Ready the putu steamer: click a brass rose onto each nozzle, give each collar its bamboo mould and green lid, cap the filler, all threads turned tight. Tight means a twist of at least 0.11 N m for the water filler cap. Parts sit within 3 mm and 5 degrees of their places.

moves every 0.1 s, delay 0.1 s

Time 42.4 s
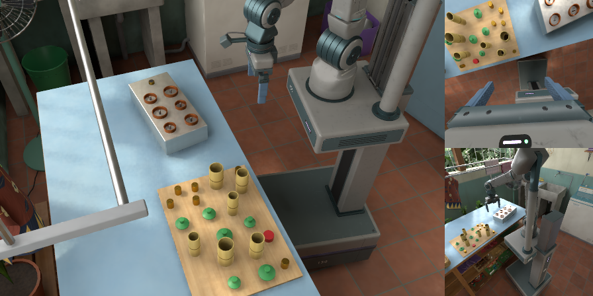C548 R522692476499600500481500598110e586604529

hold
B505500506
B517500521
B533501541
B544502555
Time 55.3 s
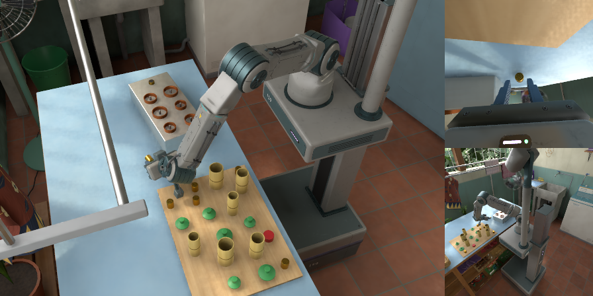C548 R442770476451557565420500440035e514664459

R497504504
R495507507
R493509509
R493508509
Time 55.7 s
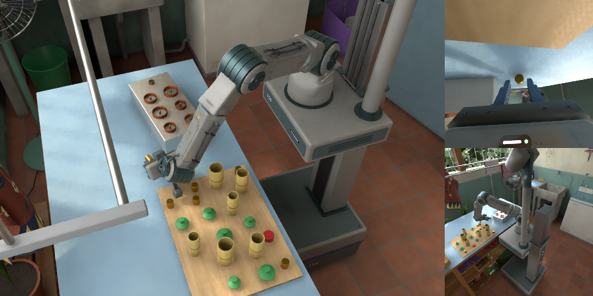C548 R440772478451558565420500440035e513665459

R494507508
R495505506
R497503504
hold
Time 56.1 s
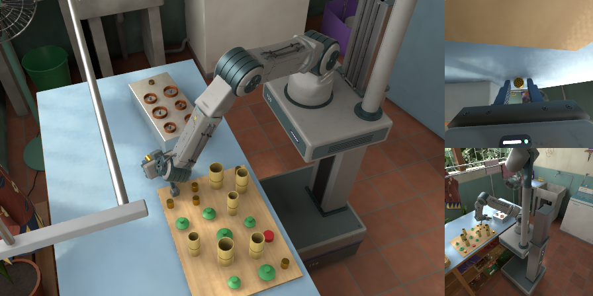C548 R438775480451558566420500440035e511667460

hold
R501500500500499500465
hold
hold
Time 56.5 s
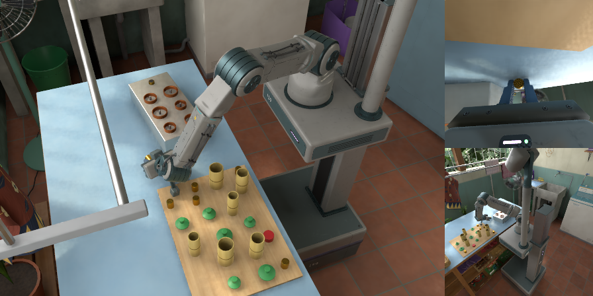C548 R438775481451558565421500439020e510668460

hold
hold
R500499500
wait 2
R500500500
R500498500
R500489501
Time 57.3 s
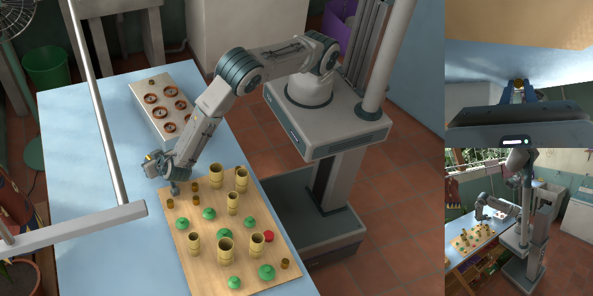C548 R438775481450558565421500439021e511667460

R500477503498501499500
R501466507490505493500
R502462513480509487500
R500462522474512483500
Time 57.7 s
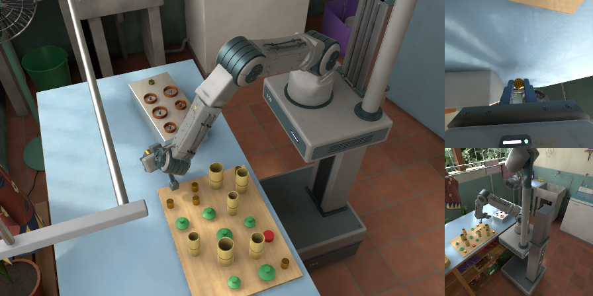C548 R438767482454562563419500441021e511658465

R500466530472512483500
R499473535471512484500
R499479539470512486500
R497484542470512487500
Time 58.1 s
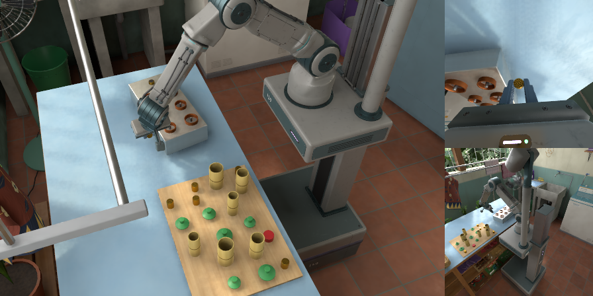C548 R438754493480589540411500455021e505638496

R496488543469511489500
R495491544468511490500
R495493545468512491500
R494494545468512492500
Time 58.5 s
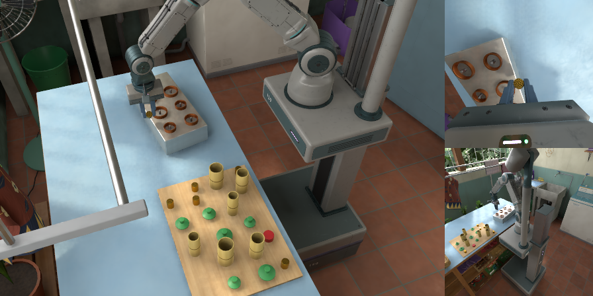C548 R437749510500600501405500469021e502634530

R494494544467512493500
R493495544467512495500
R493497543469511497500
R495503535480507498500
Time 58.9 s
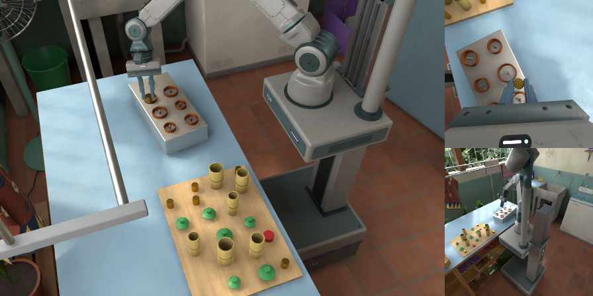C548 R435746529506590458401500486021e503644562

R497508524
R498507510
hold
hold
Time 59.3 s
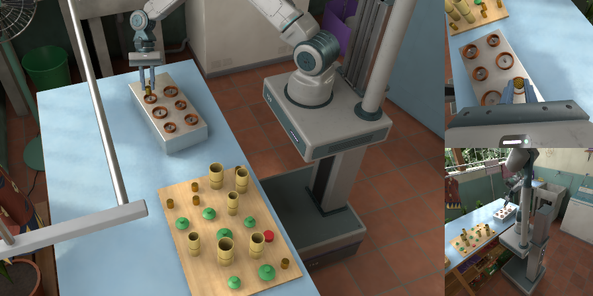C548 R433748539505581442400500492021e504653575

hold
R502506499501500501500
R503511499502500501500
R503513499502500500500
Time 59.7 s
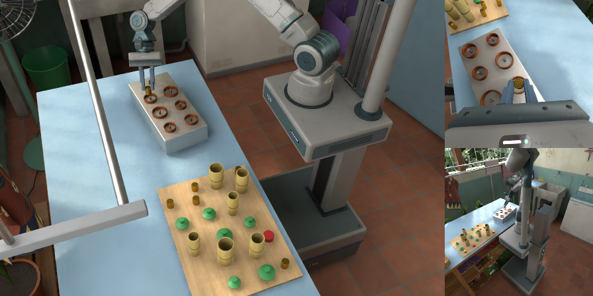C548 R433749539505582443400500492021e504653575

R501510499
R500508499
R500505500500500500514
R500503500
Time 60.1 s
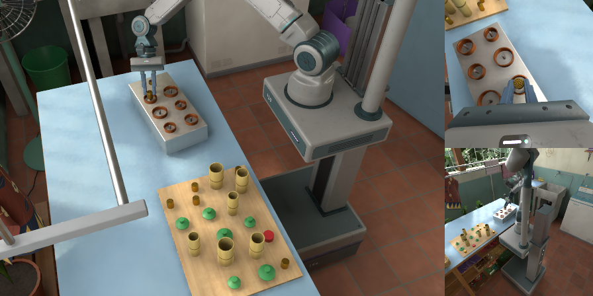C548 R434754539505583444400500491021e503655575

hold
hold
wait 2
R500497500
R500494500501502500500
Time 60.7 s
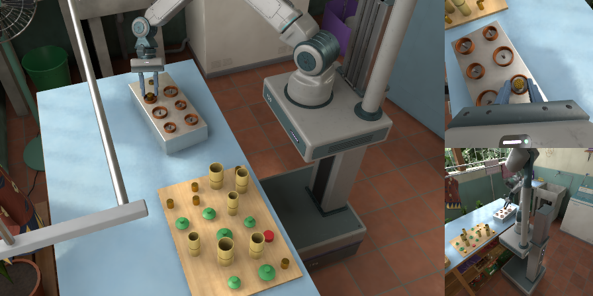C548 R434755539505583444400500492035e502655575

R498492501506512500500
R497492502511523499500
R497490502514529498500
R498488502514530497505
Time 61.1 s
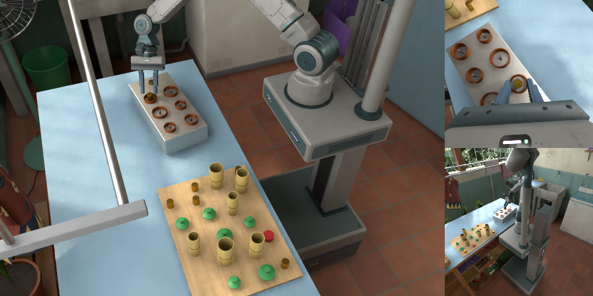C548 R433752539496587450400500508035e505648571

R499488501514530495500
R500489499513530494500
R500492497512530492500
R501495497512530491500
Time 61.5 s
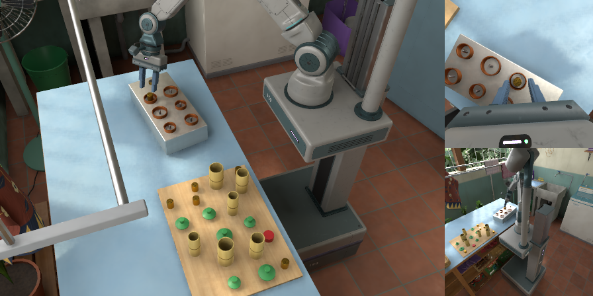C548 R433747540485595472413500548040e508634555

R502500498511530490500
R502504499510530489500
R503507501508530488500
R502508502507528488500
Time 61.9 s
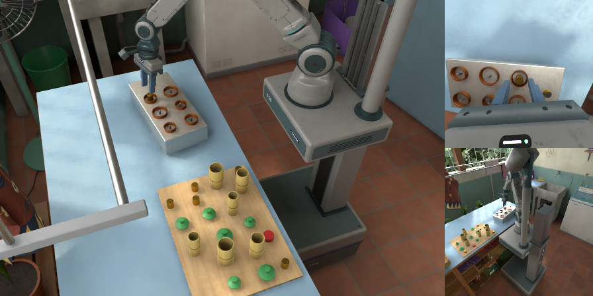C548 R433746539490599492441500580040e505631536

R502508501504518492500
R501507500
R501504501500501499500
hold
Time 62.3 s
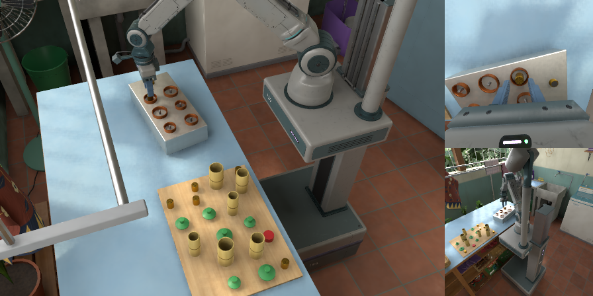C548 R434749539500600500464500593040e501635529

hold
hold
R500506500
R499511499
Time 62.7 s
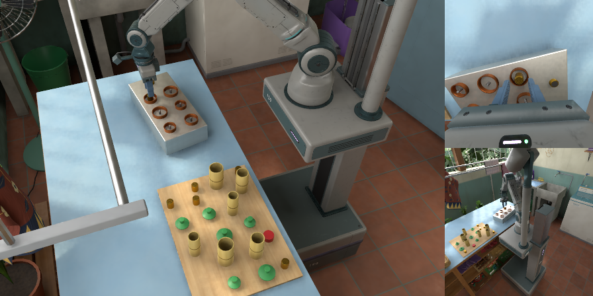C548 R434750539500600500464500593040e501635529

R499513499
R499509500
R500505500
R500502500
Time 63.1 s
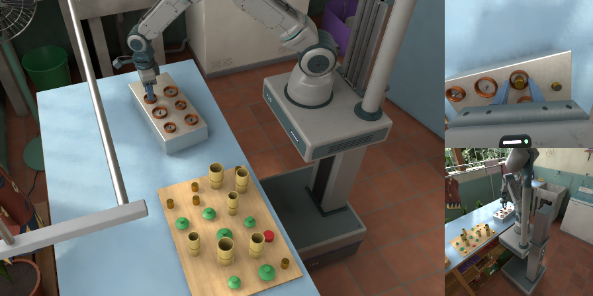C548 R434754539500600500464500593040e499638529

hold
R500500500500500500461
hold
hold
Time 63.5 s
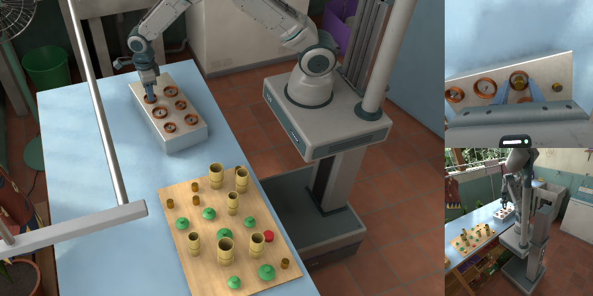C548 R434754539500600500464500593038e498638529

hold
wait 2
R500505500
R500509500
R501510500
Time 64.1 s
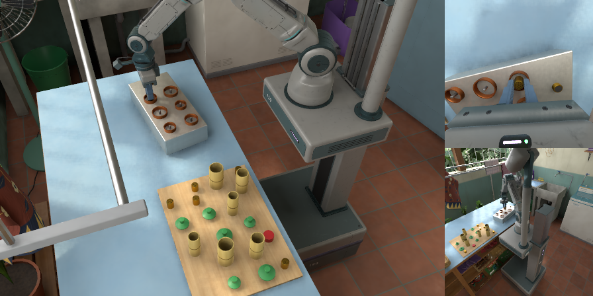C548 R434755539500600500464500593021e498638529

hold
hold
hold
R501502500
R501498500
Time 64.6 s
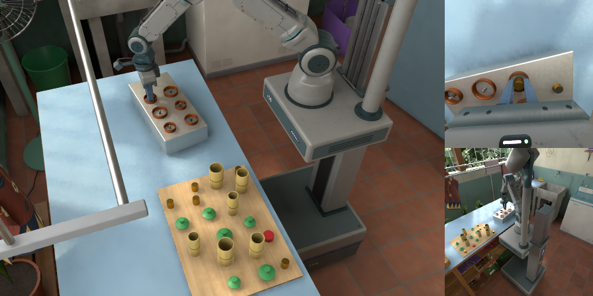C548 R433756539500600500464500593021e498639529

R501497500
hold
hold
R501497499500501500514
hold
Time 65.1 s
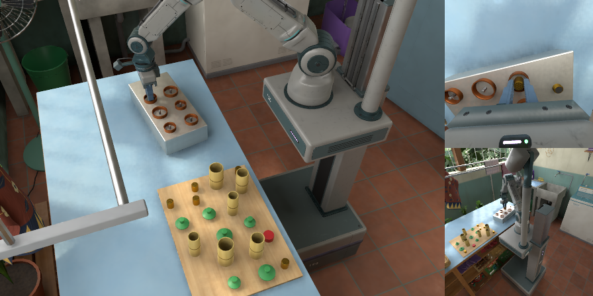C548 R433756539500600500464500593021e498638529

hold
hold
R500494500
R501481499
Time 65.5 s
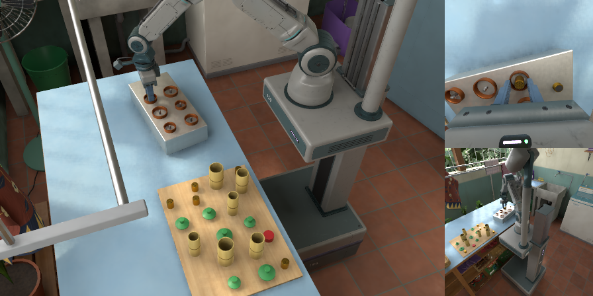C548 R434755539500600500465500594035e498638529

R510475491500500500504
R524479478
R535490467
R540499463
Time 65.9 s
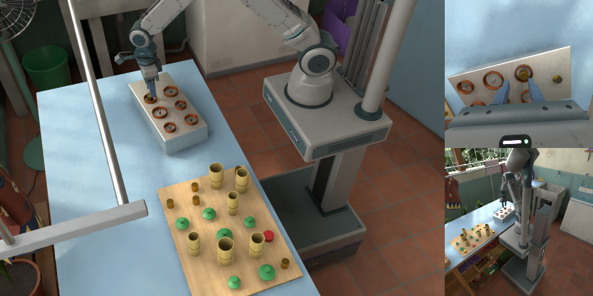C548 R438747535500600500465500594039e504631527

R542505462
R543506461
R543507461
R543507461
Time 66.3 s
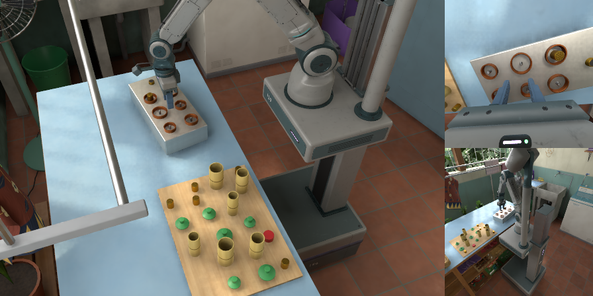C548 R455748520499600500465500594039e513624519

R542507461
R542507461
R543507461501499499500
R543507462
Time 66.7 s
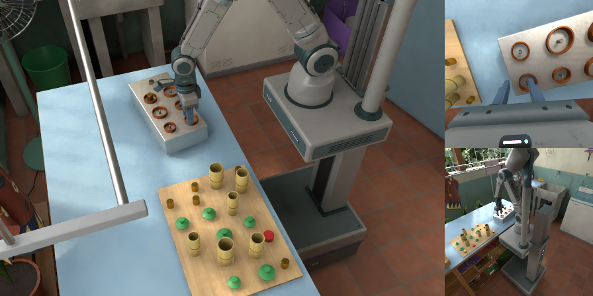C548 R472751504499600500465500594039e521620511

R543507461
R542507461
R542507461
R542507462
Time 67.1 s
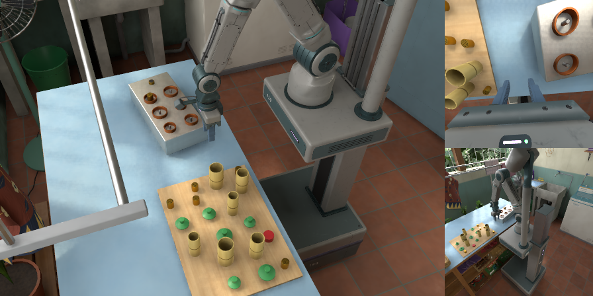C548 R490754488500600500464500593039e528618502

R542510463
R540514464
R531520471
R518524483500500500500
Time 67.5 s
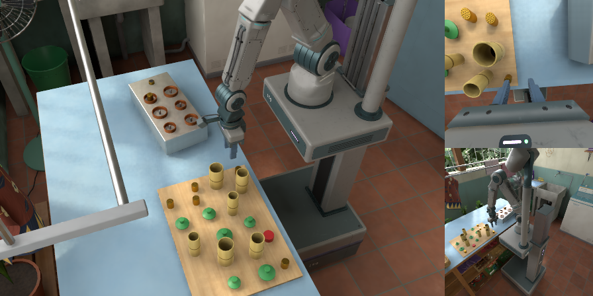C548 R507758472500600500464500593039e534618491

R507521494
hold
R500502500
hold
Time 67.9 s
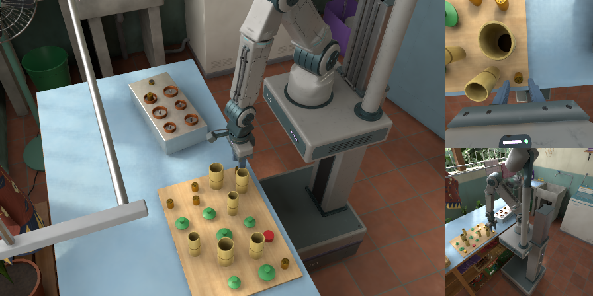C548 R512766468500600500464500593039e532623483

hold
R500507500
R500513500
R500515500
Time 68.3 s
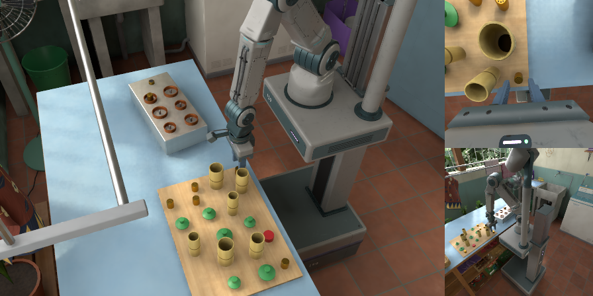C548 R512767468500600500464500593039e531624483

R500511500
R500505500
hold
R500500500
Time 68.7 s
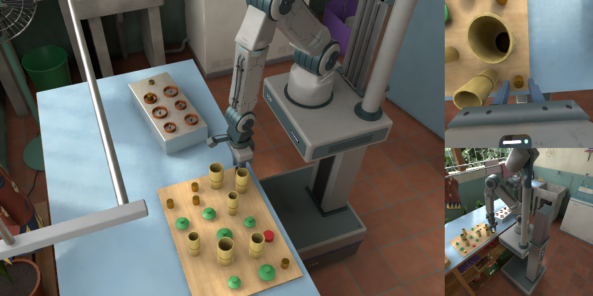C548 R512771468500600500464500593039e528627480

R500500501500500500461
hold
hold
hold
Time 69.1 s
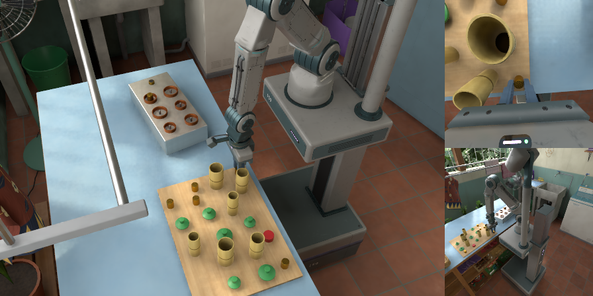C548 R512771468500600500464500593021e528627480

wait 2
R497487503
R493474509
R485466521
R477466533
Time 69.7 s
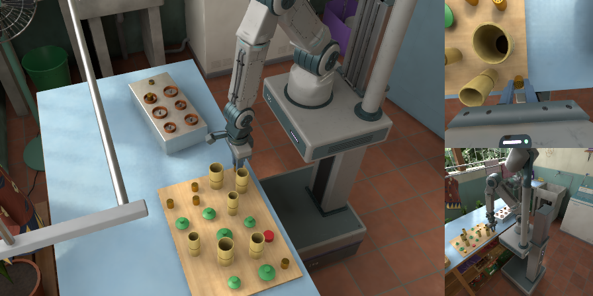C548 R511766469500600500464500593021e531624484

R470471540
R467477544
R466484545
R465487546
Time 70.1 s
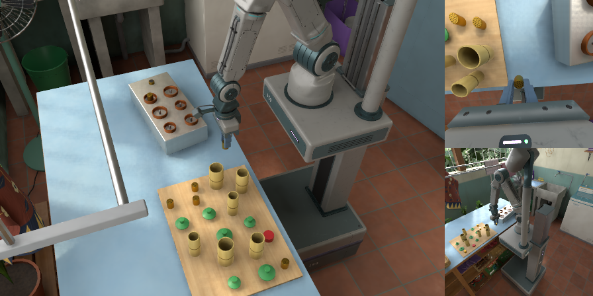C548 R500754484500600500464500593021e532616500

R465489547
R465490547
R465493548500500500500
R465494548
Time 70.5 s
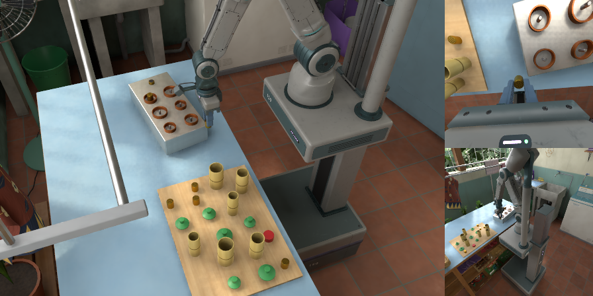C548 R485749503500600500464500593021e528615512

R465494547
R465494547
R465496547500500501500
R464497548
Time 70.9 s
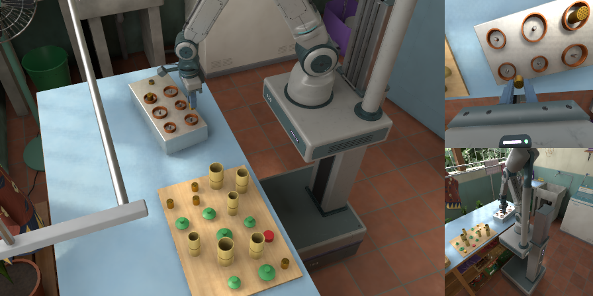C548 R471747523501600500464500593021e522618522

R465498547e481514519
R466500545e480515518
R473504536500500500500e481515516
R481507527
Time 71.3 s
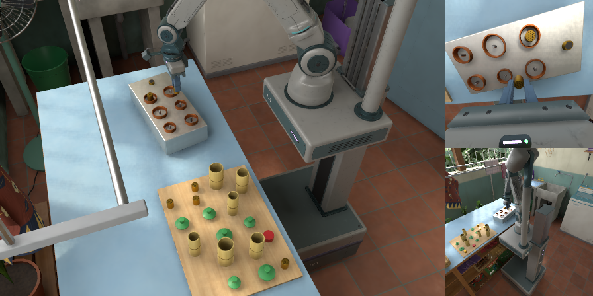C548 R457746542500600500464500593021e514623530

R490506514
hold
hold
hold
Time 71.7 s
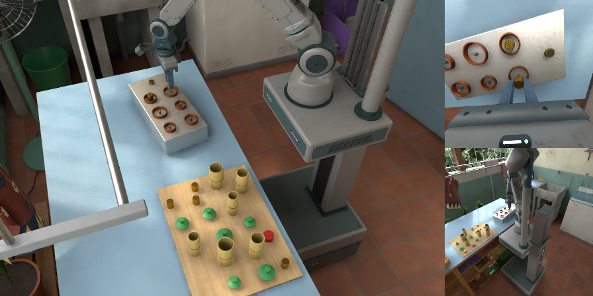C548 R451748549500600500464500593021e510627534

R500504500
R500508499
R500512499
R500513500
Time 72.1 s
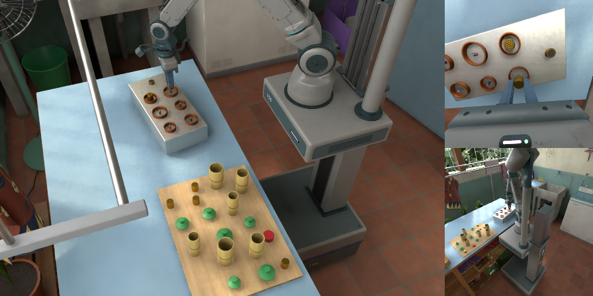C548 R451750549500600500464500593021e509627534

R500515500
R500515500
R500509500
R501506499
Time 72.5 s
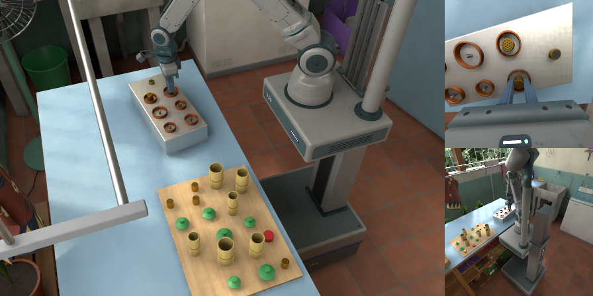C548 R451755549500600500464500593021e506630534

hold
hold
R501502499
R501498500
hold
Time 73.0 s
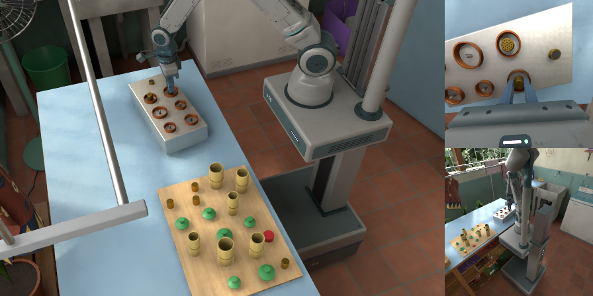C548 R451755549500600501464499593021e506630534

hold
R500497499499500500514
hold
R500498500500500500500
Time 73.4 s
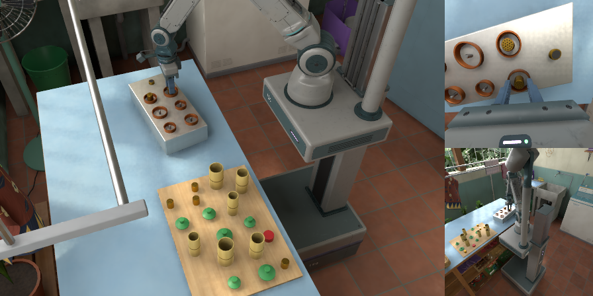C548 R451754549500600500464500593035e507630534

hold
R500498500
R501488499
R501478495500500500504
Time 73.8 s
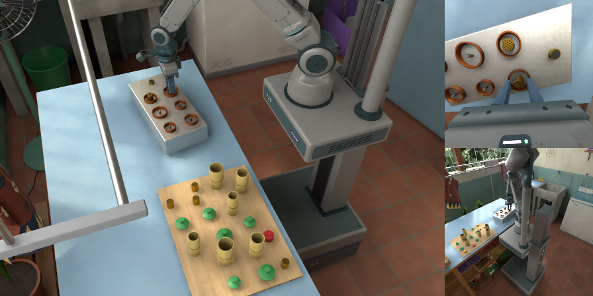C548 R451754549500600500464500593035e507629534

R505477480
R509484464500501500500
R513496453
R514504449500502500500
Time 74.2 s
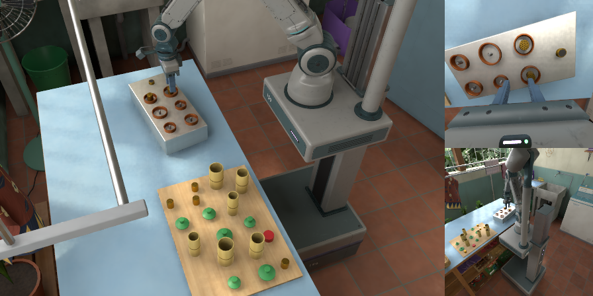C548 R454746539500600500465500594039e512624530

R514508448500502500500
R514509447500502499500
R514509447500502499500
R514509447500503500500
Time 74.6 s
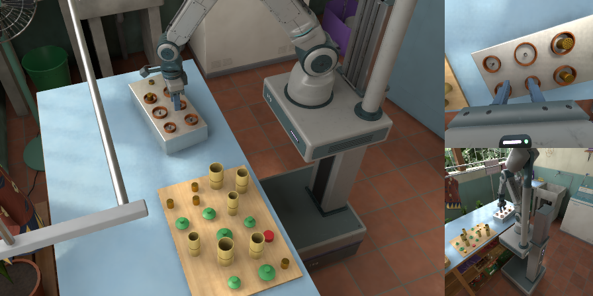C548 R460749518500600500467500594039e515623519

R514509447500503500500
R515509447500503500500
R514509447500503500500
R514509447500503500500
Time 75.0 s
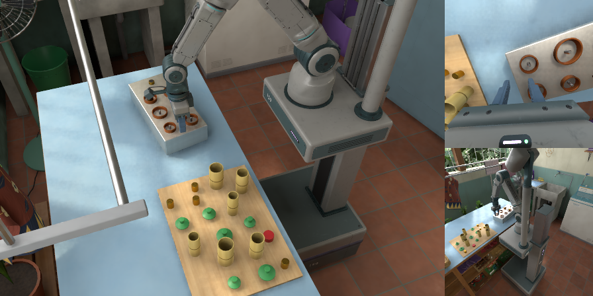C548 R465753496500600500471500596039e516624507

R514509447500503500500
R514509448
R513509448499502500500
R513510447499502500500
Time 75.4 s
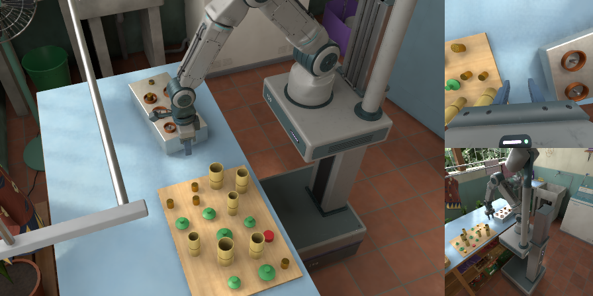C548 R471757474500600500475499597039e518626494

R514511448
R513513452500501500500
R509516466
R505519480
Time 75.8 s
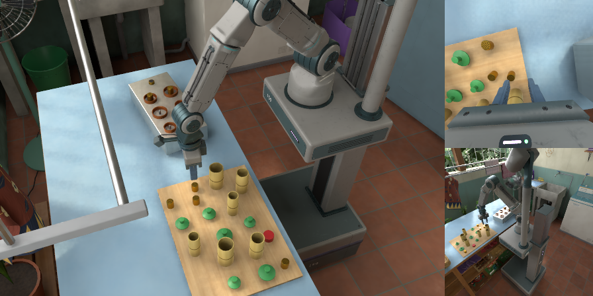C548 R477761454500600500477500597039e521631482

R502513492
hold
hold
hold
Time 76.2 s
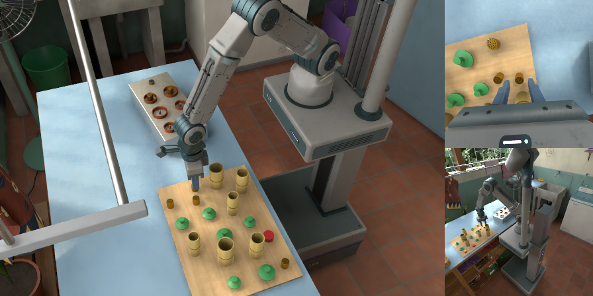C548 R478766450500600500477500597039e520635477

hold
hold
R500506501
R500513501
R500515500
